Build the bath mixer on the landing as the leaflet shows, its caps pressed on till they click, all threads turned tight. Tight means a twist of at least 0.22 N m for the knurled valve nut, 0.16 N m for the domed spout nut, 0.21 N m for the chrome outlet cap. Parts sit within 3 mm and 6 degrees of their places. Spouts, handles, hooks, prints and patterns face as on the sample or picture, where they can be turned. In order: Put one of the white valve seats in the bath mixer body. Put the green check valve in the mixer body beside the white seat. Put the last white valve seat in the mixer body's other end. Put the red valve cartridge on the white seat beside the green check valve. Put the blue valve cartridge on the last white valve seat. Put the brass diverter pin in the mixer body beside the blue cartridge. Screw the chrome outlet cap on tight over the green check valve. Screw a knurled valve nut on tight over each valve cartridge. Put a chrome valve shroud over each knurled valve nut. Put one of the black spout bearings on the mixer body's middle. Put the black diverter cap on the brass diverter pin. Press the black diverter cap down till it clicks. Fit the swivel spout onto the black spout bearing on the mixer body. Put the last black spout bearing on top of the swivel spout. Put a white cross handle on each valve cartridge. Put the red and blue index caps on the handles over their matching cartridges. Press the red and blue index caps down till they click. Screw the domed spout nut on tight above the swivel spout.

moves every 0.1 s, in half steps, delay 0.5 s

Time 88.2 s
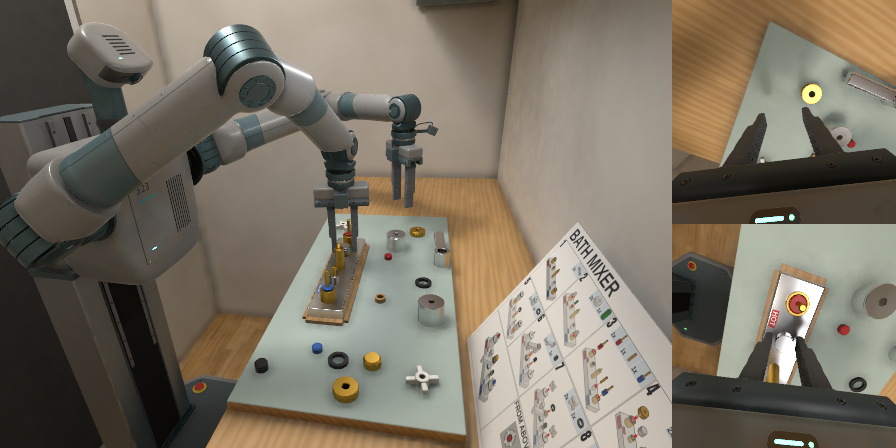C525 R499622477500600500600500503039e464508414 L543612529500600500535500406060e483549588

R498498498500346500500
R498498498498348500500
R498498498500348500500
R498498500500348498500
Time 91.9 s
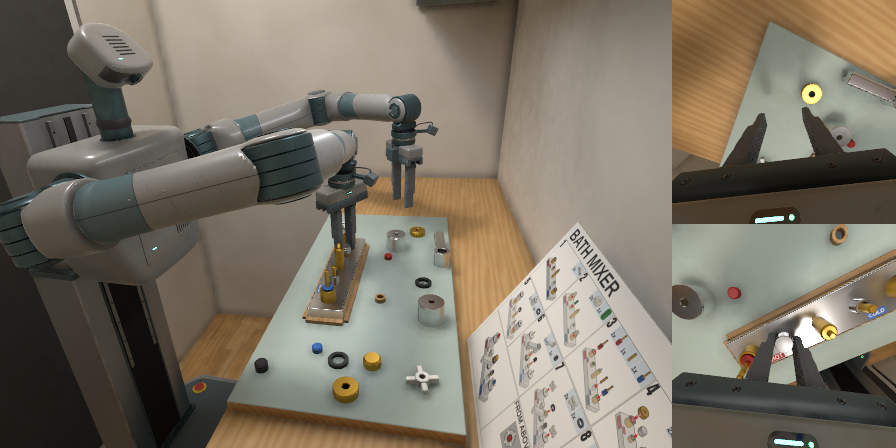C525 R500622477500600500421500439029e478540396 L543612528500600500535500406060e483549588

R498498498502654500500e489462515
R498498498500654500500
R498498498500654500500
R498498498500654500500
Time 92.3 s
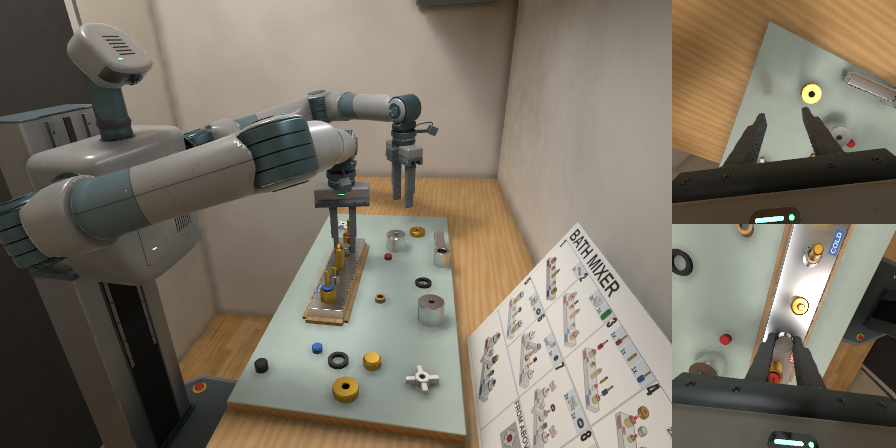C525 R500622477500600500401500515029e477536397 L543612528500600500535500406060e483549588

R498498498500654500500
R498496498500654500500
R498496498500654500500
R498496498500654500500
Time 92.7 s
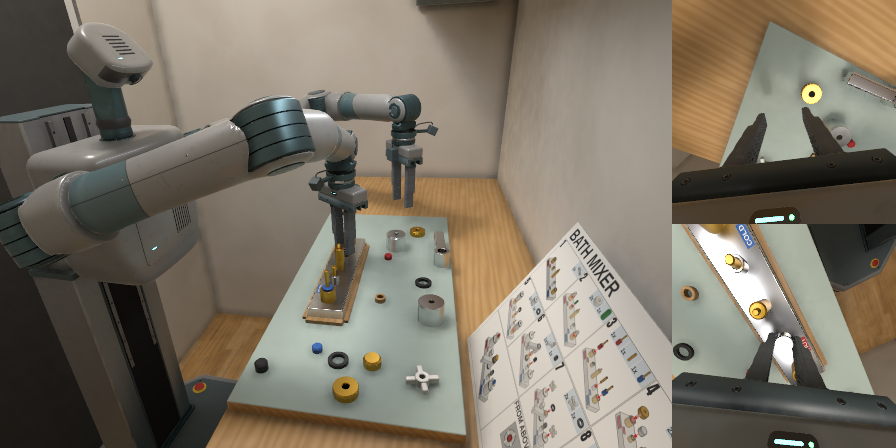C525 R499622477500600500443500582029e475530399 L543612528500600500535500406060e483549588

R498496498500646500500
R498496498500610498500
R498496498500568498500
hold
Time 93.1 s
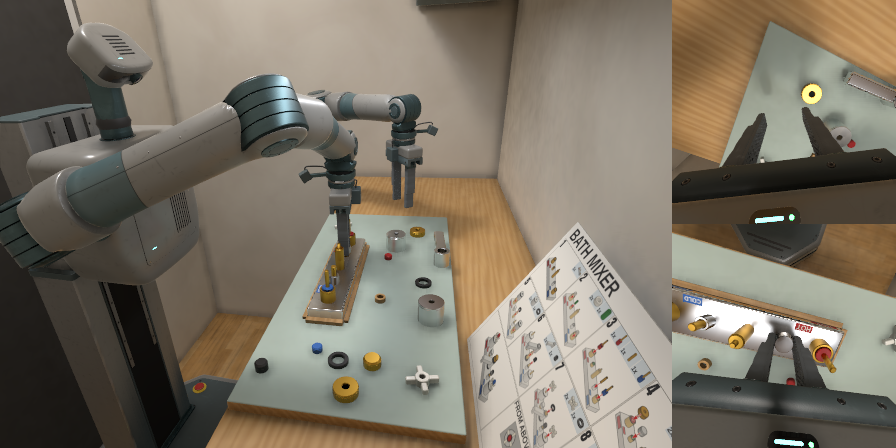C525 R499622477500600500520500598029e473523402 L543612528500600500535500406060e483549588

hold
hold
hold
R498496498500522500500
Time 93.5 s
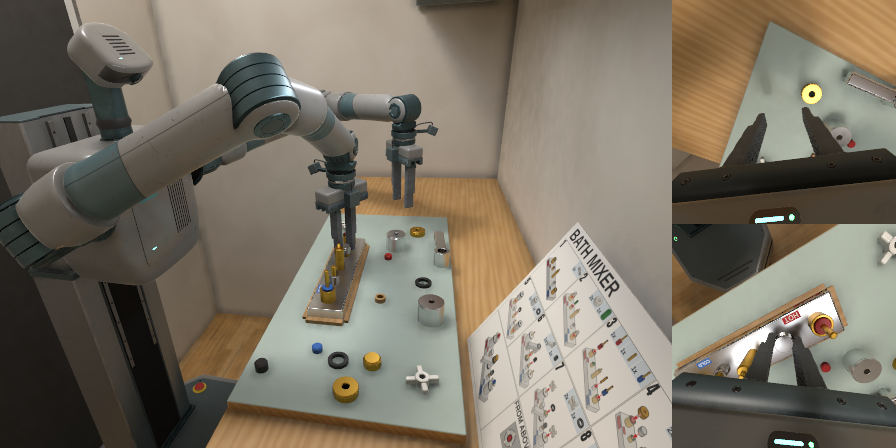C525 R500622477500600500575500566030e470517406 L543612528500600500535500406060e483549588

R498496498500538500500
R498496498500538500500
hold
hold
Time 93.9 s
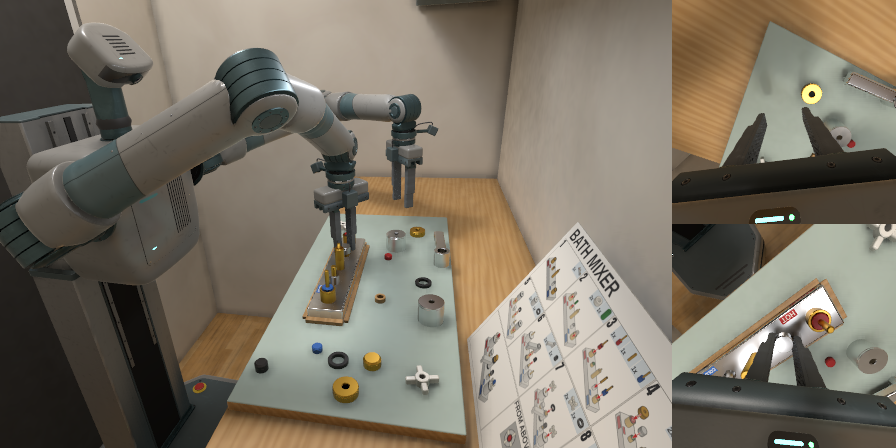C525 R500622477501600500583499556029e469515407 L543612528500600500535500406060e483549588

hold
hold
hold
hold
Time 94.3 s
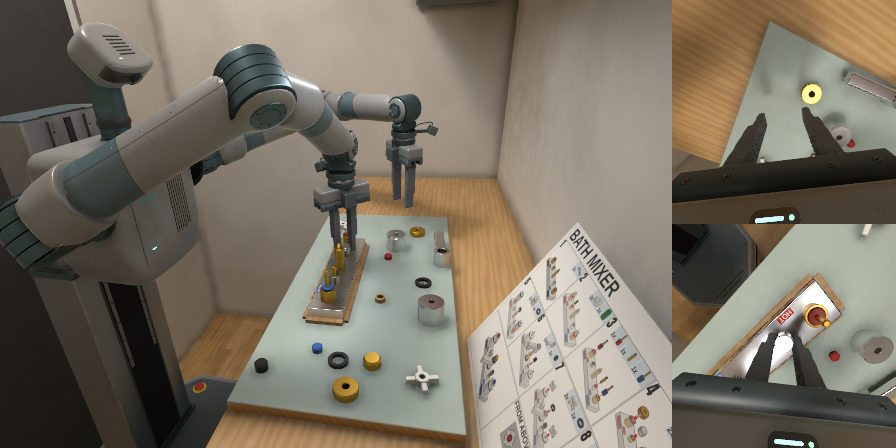C525 R500622477501600500590500543029e468514408 L543612528500600500535500406060e483549588

hold
hold
R498496500
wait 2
R498496500502502500510
R498494500
R498484498
R496468498
R496436498500498500500
R495408494500490500500
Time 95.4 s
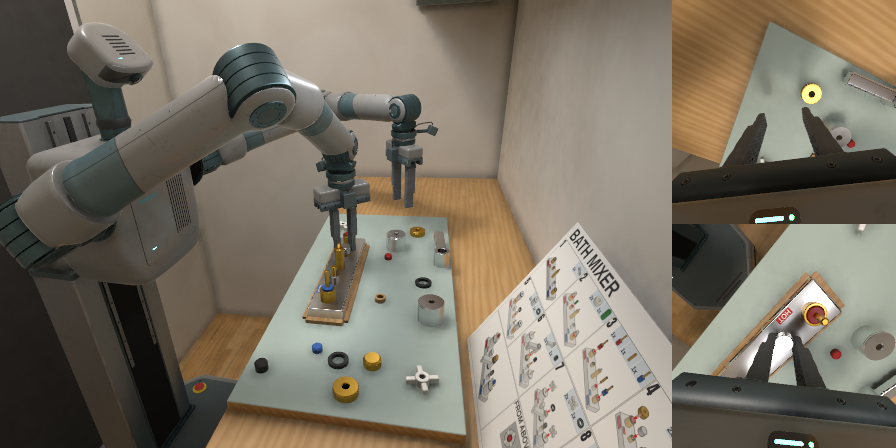C525 R500622477501600500591500541029e468514409 L543612528500600500535500406060e483549588

R496398480500456500500 L503500490
R496406458500416500521 L512506479
R496434422498384500500 L528518457
R497462390498366500500e504522379 L540528440
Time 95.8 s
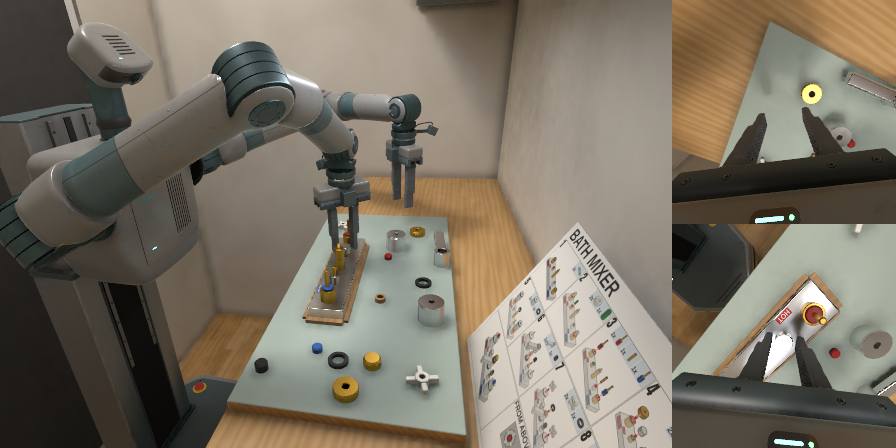C525 R500620477500600500592499540039e468513408 L543612528500600500535500406060e483549588

R497482368498360500500 L546540433
R496490358500356500500 L540548440
R494492356500354500500 L526548459
R494494356500354500500 L514540479
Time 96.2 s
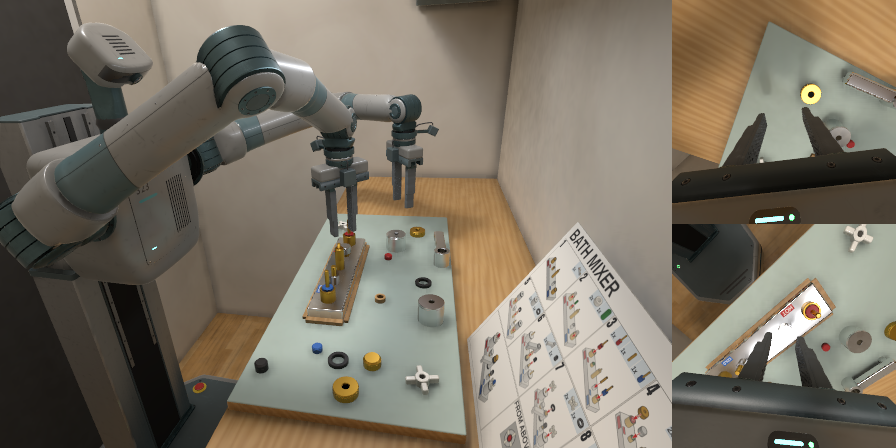C525 R499607476501600501583499555053e465508403 L544612528500600500535500406060e484549587

R494494356498354498500e474554360 L505526491
R494496356498354498500e467552367 L500512496
R494500356498356498500e461554375
R494504360498356500500e460558383
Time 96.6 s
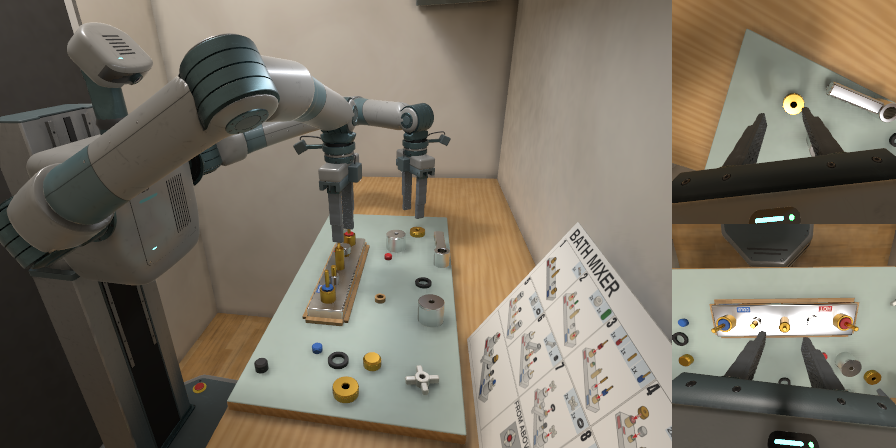C525 R499602458500600500527500596060e465511383 L550618519499600500535500406060e490551579

R494514362498358500500e457564388
R497522366498360500500e457574394
R495532368498362500500e456582400
R495536370498364500500e450580404
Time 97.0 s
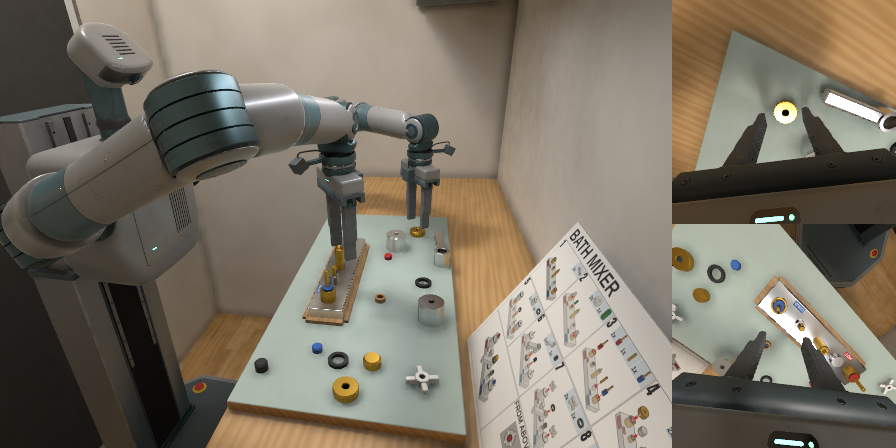C525 R499601436501600501452500588060e461519360 L552623516500600500535500406060e492553577

R495540372498364500500e447572415
R495542374498366500500e446574421
R496544376498366500500e445572427
R496544378498368500500
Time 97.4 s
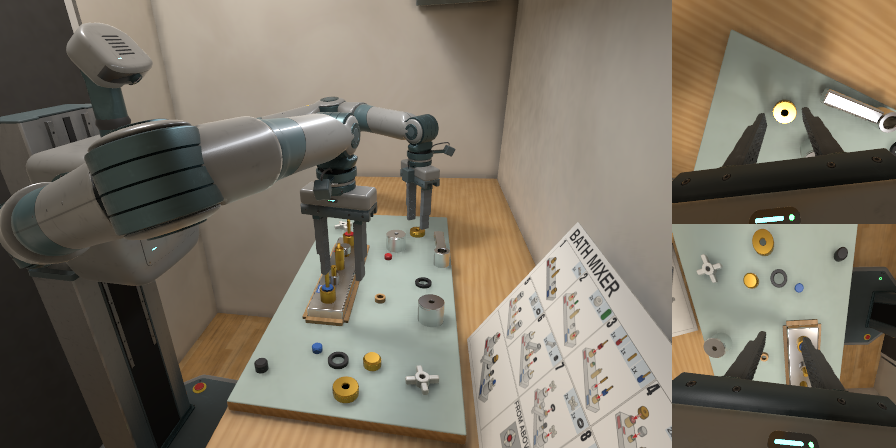C525 R498603415501600501405501531060e454528342 L552623516500600500535500406060e492554577

R494548384498374498500
R495552410498384498500 L498498500
R496554438498400498500
R497550466498426500500
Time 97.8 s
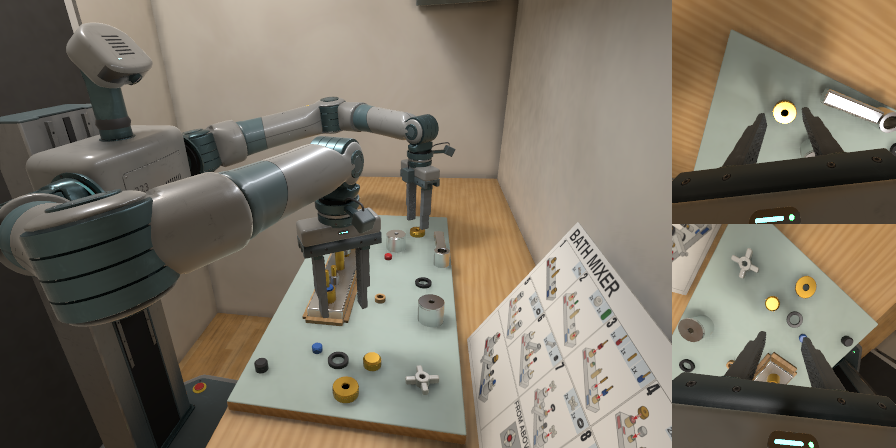C525 R498609396501600501408501461060e446540327 L552624516500600500535500406060e492554577

R499540486498454500500
R497524494
R498512498500490500500
hold
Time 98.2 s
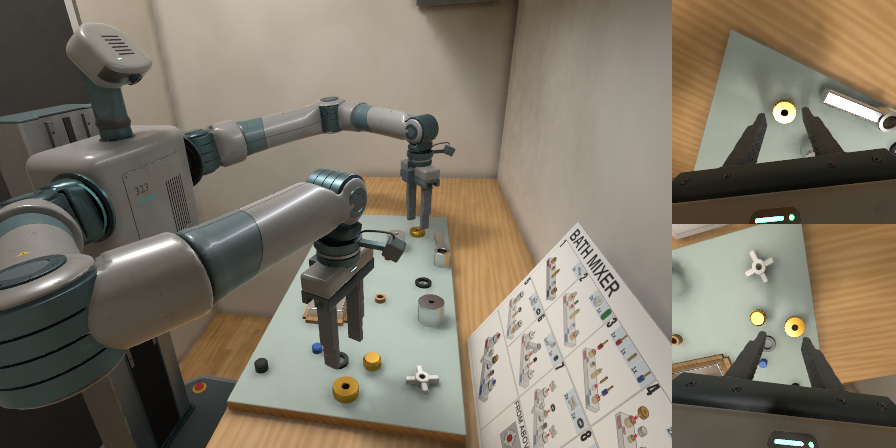C525 R498616378501600501452501412060e437549317 L552623516500600500535500406060e492554577

hold
hold
hold
hold
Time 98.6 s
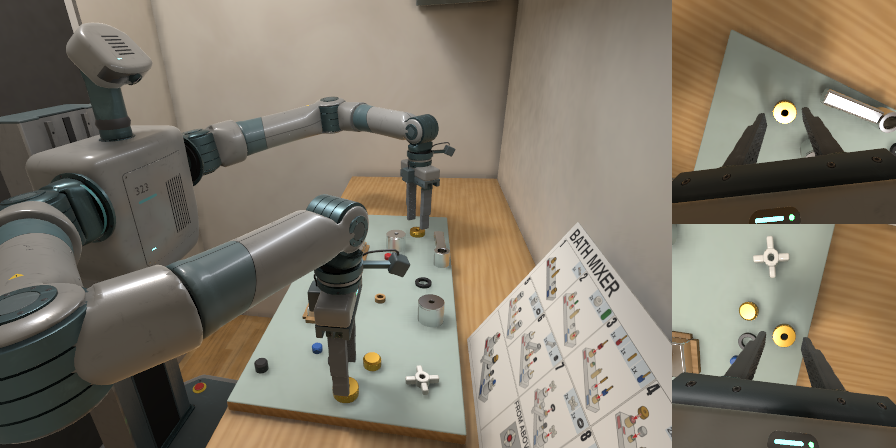C525 R498623374500600500482500402060e435554315 L552623516500600500535500406060e492554577

hold
R498498502
R498500502
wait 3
R498506500 L498506498
R498516498 L498516498
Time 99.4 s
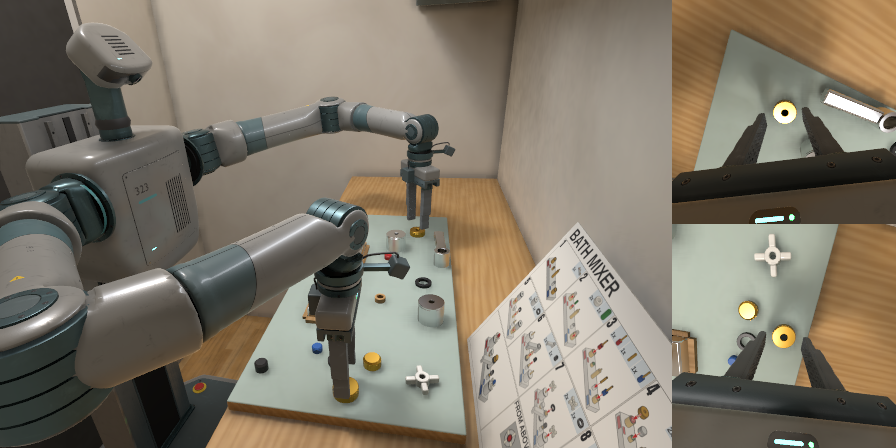C525 R498624374500600500484500401060e435555315 L552623516500600500535500406060e492554577

R498530498 L498530498
R498538498e506516503 L500538498
R498536500 L498536498
R498528500 L498528500502500498500
R498516500 L498516500
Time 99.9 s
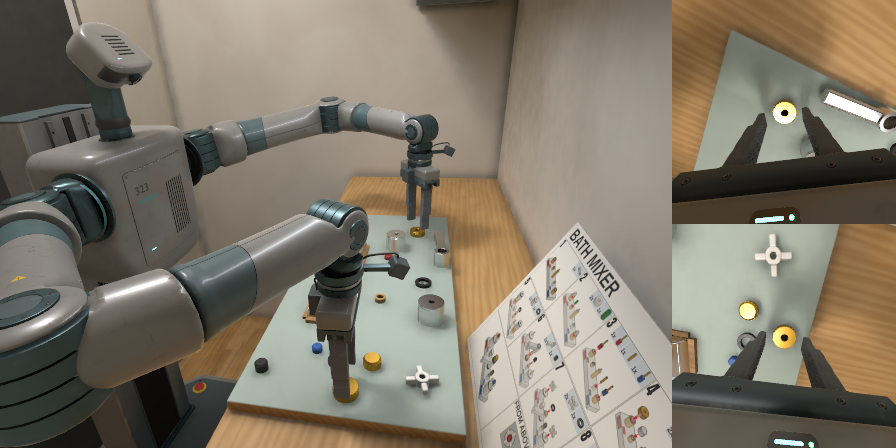C525 R498624374500600500484500401060e435555315 L552624516500600500535500406060e492554577

hold
L498502500500500500500
hold
R498500500500500500476 L498498500500500500476
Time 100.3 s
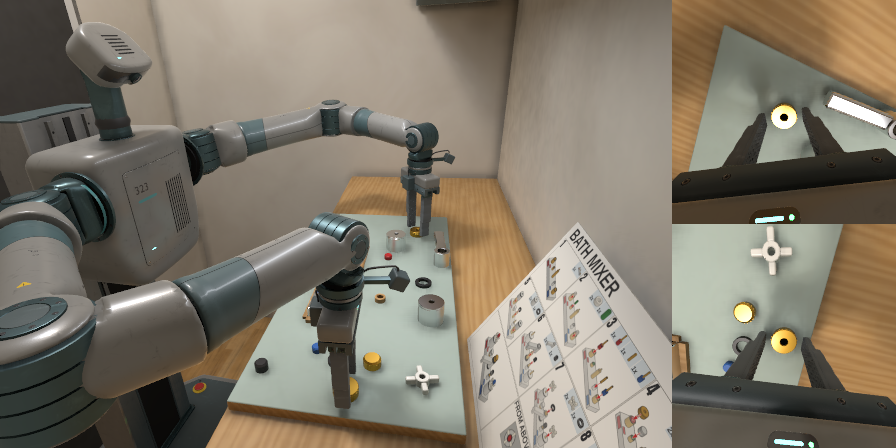C525 R498630374500600500484500401060e436557315 L552629516500600500535500406060e493556576

hold
hold
hold
R498496500500500500493 L498496500500500500492
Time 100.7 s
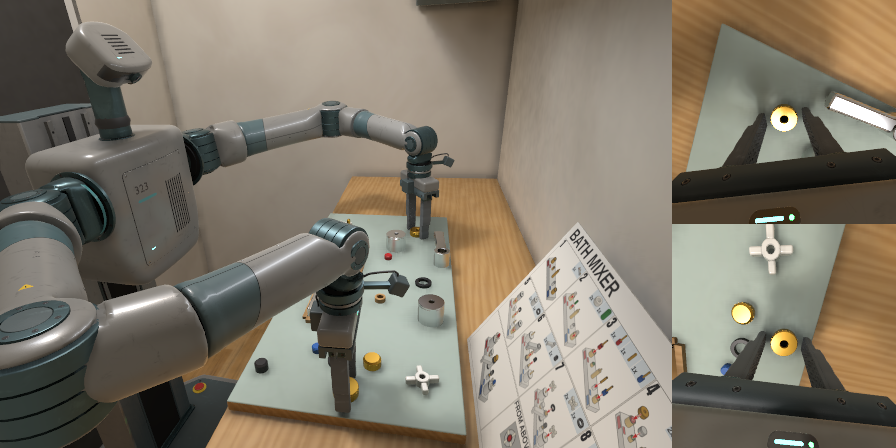C525 R498631374500600500484500401060e436558315 L552631516500600500535500406060e493557576

R498486500500500500504 L498486500
R498470500500498500500 L498470498500498500500
R496446502500488500500 L496446498500490500500
R495428511500478500500 L489426495500480500500e499462494
R492422537500466500500 L473420487500468500500
R489426567498458500500 L452424479500460500500
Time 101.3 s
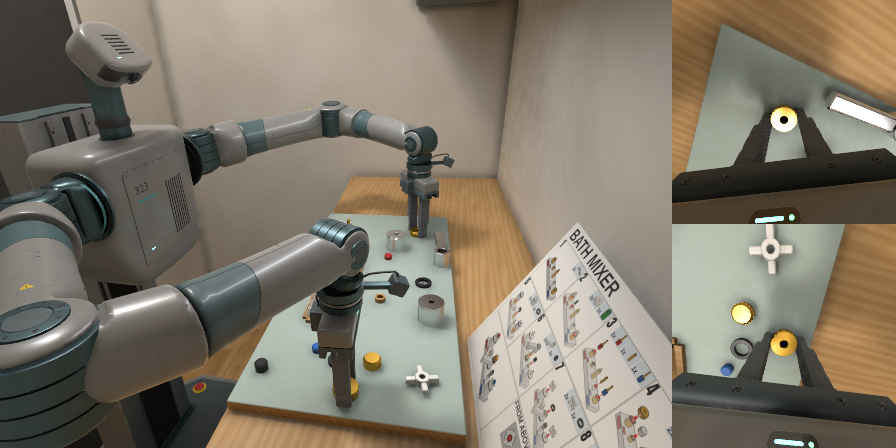C525 R498631374500600500484500401041e436558315 L552631516500600501535500406042e493557576

R485434592498452500500e549462543 L429432469500454500500
R483442608498448500500e555462551 L414440464500452500500
R481446614500446500500e558464557 L399444458500450500500
R479448615500446500500e560470562 L391446453498450500500
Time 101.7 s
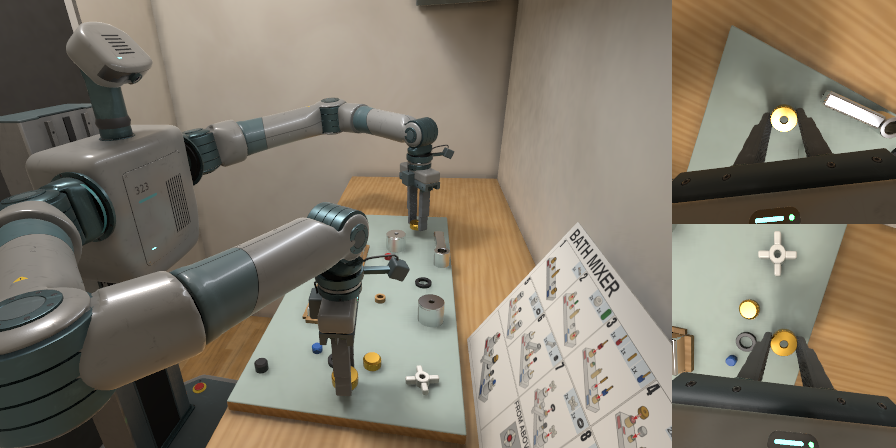C525 R498624375500600500490500400041e436555315 L552624515500600500541500409042e492554576

R481448614500446500500e561468568 L386446449498450500500
R479450615500446500500e559470570 L386448449498448502500
R481450616502446500500e558468575 L386448449500448502500
R479450617502446500500 L389450451500448502500
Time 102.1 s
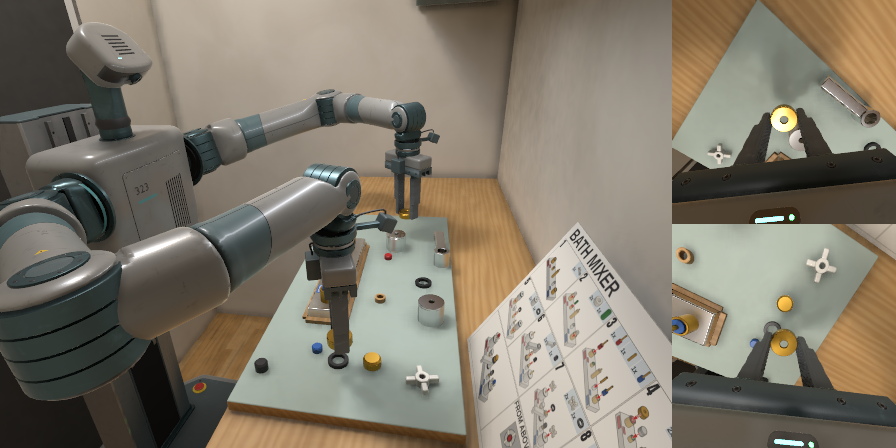C525 R496614388500600499515499401041e441549321 L542614511501600501561500421042e490548578

R481448614502448500500 L391452451500448502500
R481454610500448500500 L395456452500450502500
R483474592500450500500 L410478461498450502500
R487498570500454500500 L433500471498454500500
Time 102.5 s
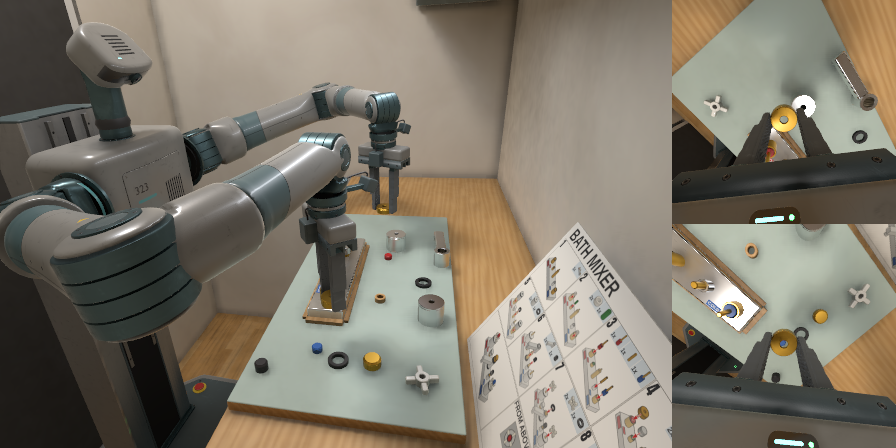C525 R493606406500600499543499410041e451544331 L525606503501600500580499440042e488543580

R490520543500466500500 L458520480498466500500
R494528523502478500500 L477528488500478500500
R497522508 L489522493
hold
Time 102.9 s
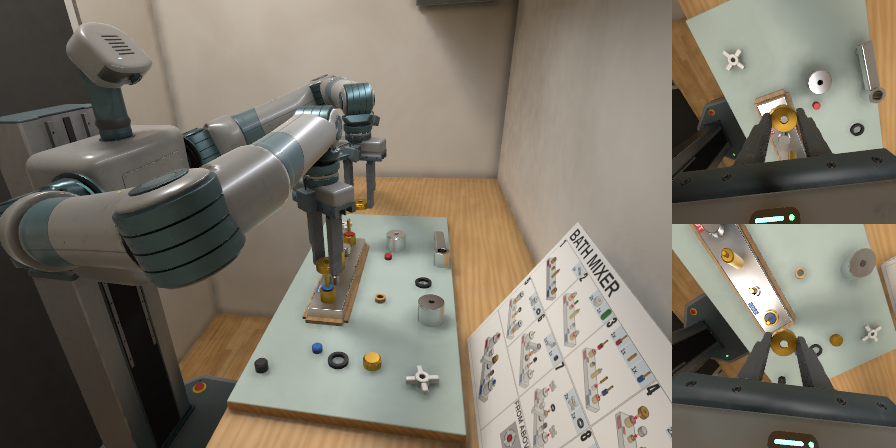C525 R491599423501600500566499425041e459539343 L509599496501600501593499464042e488538578

R498504498500498500500
hold
hold
hold
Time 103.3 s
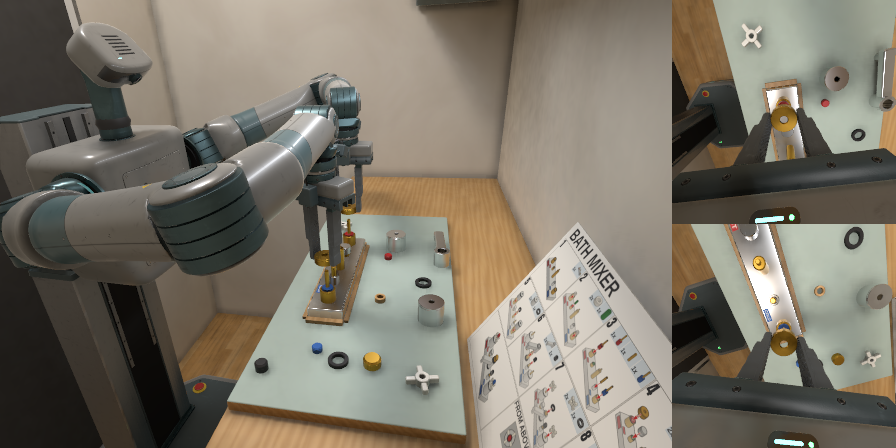C525 R490602430500600500579499438041e464540350 L503602493501600500598499481042e488536577

hold
hold
R496498496
hold
hold
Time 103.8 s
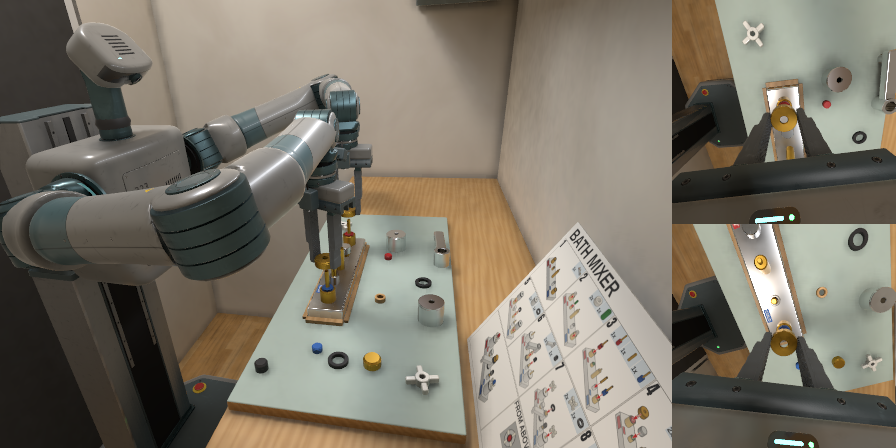C525 R490603430500600500579500439041e464541350 L503603493501600500598500482042e489537576

R498498498
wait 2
R498508500 L498508498
R498520500 L498520498498498502500
R498536500e504520500 L498536498
R498548500e504528498 L498548500e506522501
R498556500e506532499 L498554500
R498556498 L496556498
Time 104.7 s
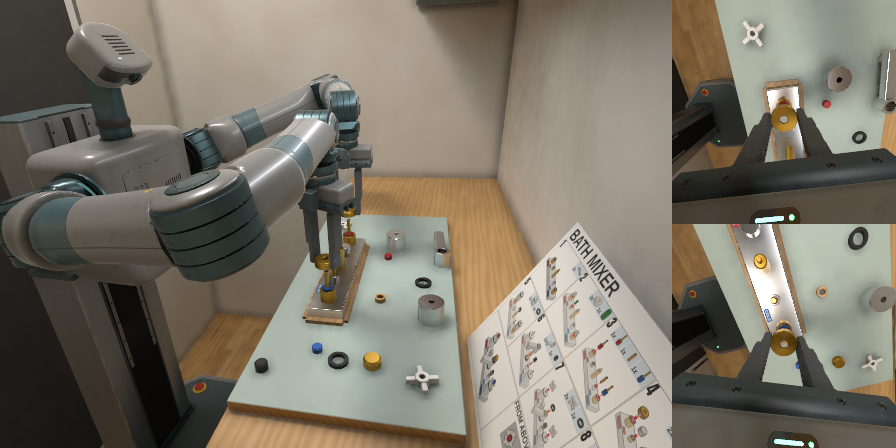C525 R490603430500600500579500439041e464542350 L503603493500600500598500482042e489537576

R498548498 L496548498
R498540498 L496538498
R498530498 L498530498
R498522498 L498522500
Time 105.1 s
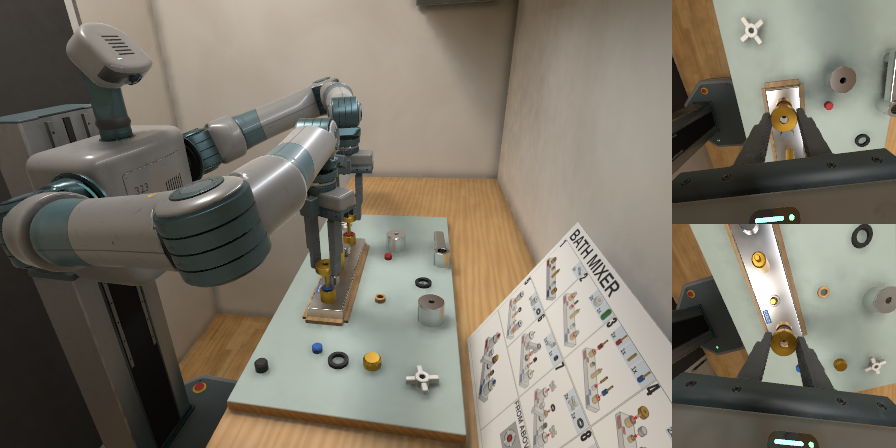C525 R490606430500600500579500439041e465544350 L503606493500600500599500483042e489540577

R498514498 L498514500
hold
hold
hold
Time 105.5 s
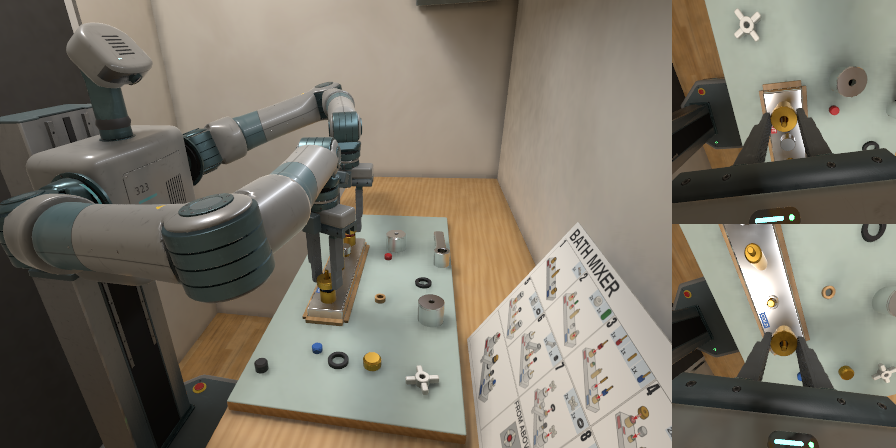C525 R490616430500600500579500439041e465549349 L503616493499600500599501483042e490543577

R498504498500544500500 L498504498500546498500
R498504498500588500500 L498504498500594498500
R498504498500626500500e498490500 L498504498500632498500e504512498
R498504498500642500500 L498504500500650498500
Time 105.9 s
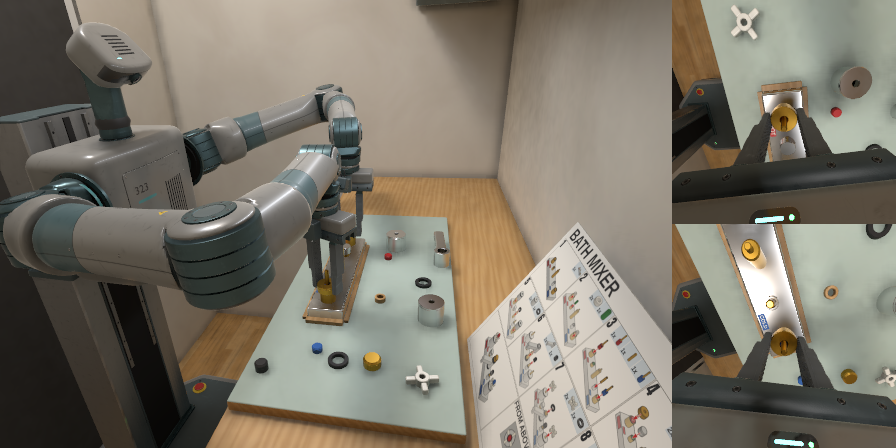C525 R490618430500600500579500439041e465550349 L503618493500600500599500483042e491544577

R498504498500648500500 L496504500500656500500
R498504500500652500500e498484502 L496504500500658500500e504514500
R498504500500652500500 L496504500500660500500
R498504500500652500500 L496504500500660500500
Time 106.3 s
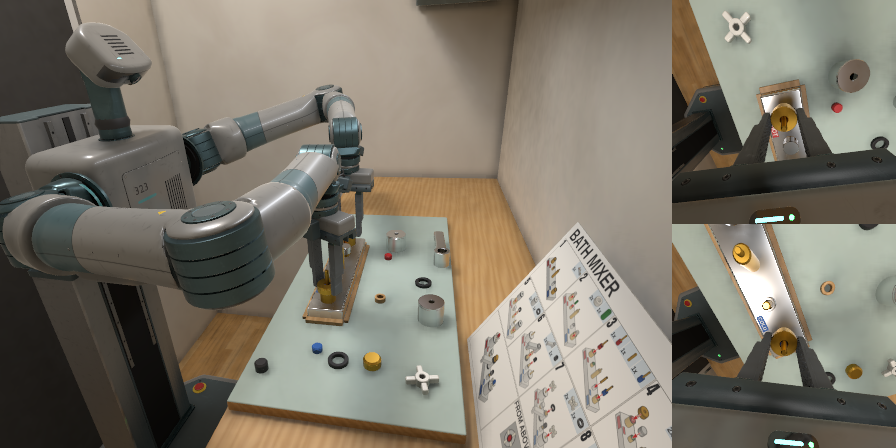C525 R490618430500600500569500427041e465550349 L503618493500600500594500467042e491545577

R498504500500652500500e498482502 L496504500500660500500e502514502
R498504500500652500500 L496504498500660500500
R498504500500652500500 L496504498500660500500
R498504500500654500500 L496504500500660500500e502514502
